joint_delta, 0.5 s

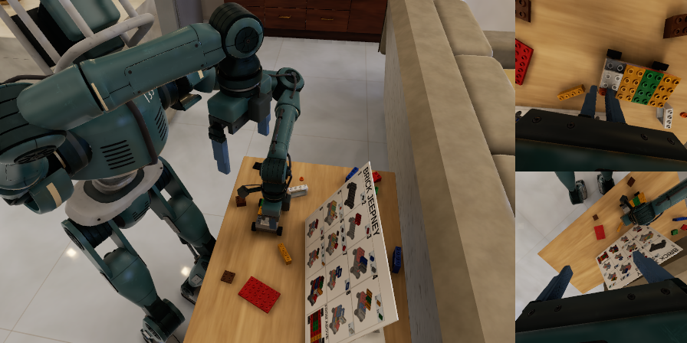R joints 136 6 -105 72 -44 97 -117, 416 15 505, 0 0 -100, 0 100 0, 110. L joints 64 49 -91 115 66 -78 89, 370 184 70, 0 0 -100, -36 93 0, 17. Torso joints 386. Base. Camera 723 -373 929, -42 58 -70, 83 56 -3

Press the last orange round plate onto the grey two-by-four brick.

L517582521544533491454507 B500500500
